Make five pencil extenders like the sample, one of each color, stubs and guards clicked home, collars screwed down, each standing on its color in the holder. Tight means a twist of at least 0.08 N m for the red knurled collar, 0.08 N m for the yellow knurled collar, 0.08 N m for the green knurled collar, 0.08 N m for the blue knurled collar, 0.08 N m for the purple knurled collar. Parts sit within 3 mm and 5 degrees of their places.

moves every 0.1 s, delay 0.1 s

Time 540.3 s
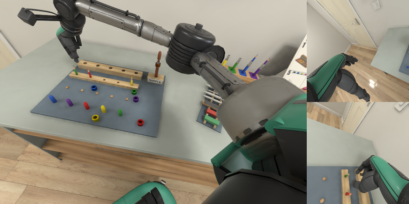C549 R422576363499600497424501565010t515530625i515565625m507543574r490540566l478539560e523535321 L384481273500600500575499434096t515512623i521394624m504394625r487393622l472396602e391494201 E468539

R498504500
hold
hold
R497509502
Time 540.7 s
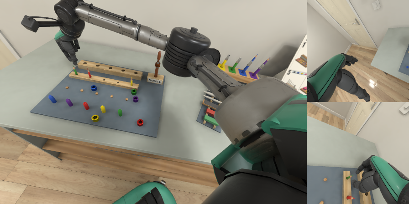C549 R421577363498600498423500563010t515530625i515565625m507543574r490540566l478539560e522536321 L384481273500600500575500434096t515512623i521394624m504394625r487393622l472396602e391494201 E468539

R494518503
R495523502499500501500
R498522500
R501517500e501505501
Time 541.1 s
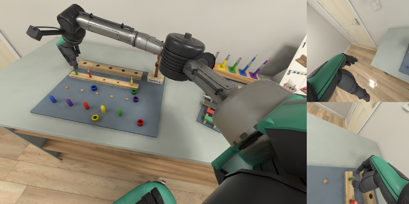C549 R420586364497600496423500563010t515530625i515565625m507543574r490540566l478539560e520540320 L384481273500600500575499434096t515512623i521394624m504394625r487393622l472396602e391494201 E468539

R501509500
R500503500
hold
R500500500
